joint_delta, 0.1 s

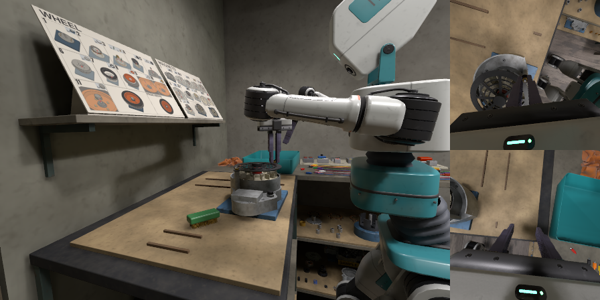R joints 115 76 -86 122 -84 93 -141, 428 -320 1064, 38 5 -93, 14 -99 0, 60. L joints 100 7 -81 89 -81 100 -153, 406 -34 1010, 0 0 -100, -84 -54 0, 13. Torso joints 330. Base. Camera 154 806 1153, 50 -86 -11, -87 -50 -3

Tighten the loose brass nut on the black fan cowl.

R500500500500500500500504 L507501505498506506498515 B500500500
